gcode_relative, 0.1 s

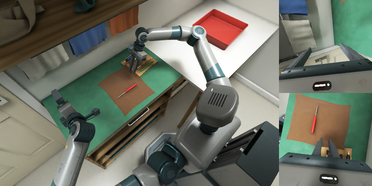R 634 -65 66, -2 36 -93, 100 4 -1, 26. L 580 400 251, 91 0 -42, -42 0 -91, 128. Base. Camera 84 365 903, 39 -35 -85, -67 -74 0

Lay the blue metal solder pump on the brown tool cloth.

T1 G91 G1 X11.2 Y-13.2 Z0.3 A1.8 B0.0 C0.2 S29.1
